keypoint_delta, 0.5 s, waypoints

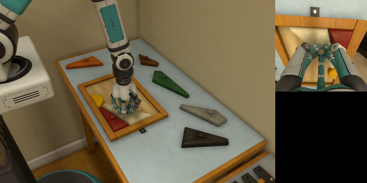R -61 714 728, 0 100 0, -93 0 36, 19, tips 0 -19 147, 18 -5 146, 9 14 147, -10 13 146, -17 -5 147. Base. Camera 763, -1 65 76, 100 2 0

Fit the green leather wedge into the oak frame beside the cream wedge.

R518460524527501491472500512t500487500i512495500m509511500r491511500l486495500 B500501500
